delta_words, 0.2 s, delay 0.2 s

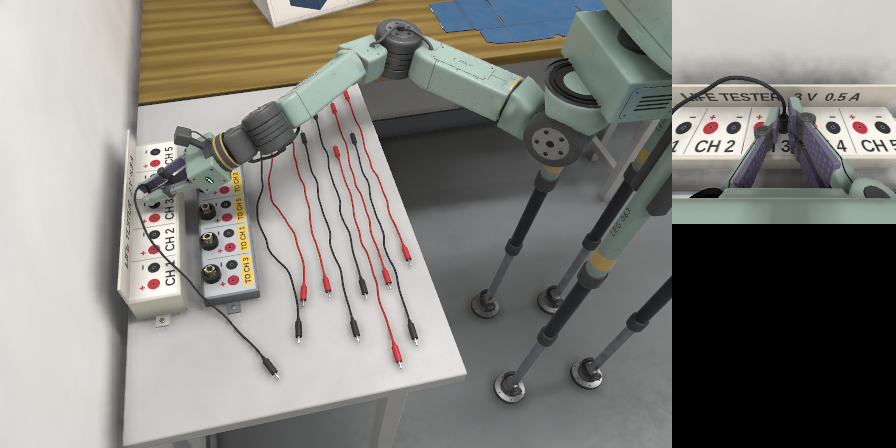R -328 686 604, -87 46 -18, -20 0 98, 10. Base. Camera 772, 0 79 61, 100 0 0

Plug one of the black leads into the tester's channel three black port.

R near 1 tipright 1 open 15 B500500500
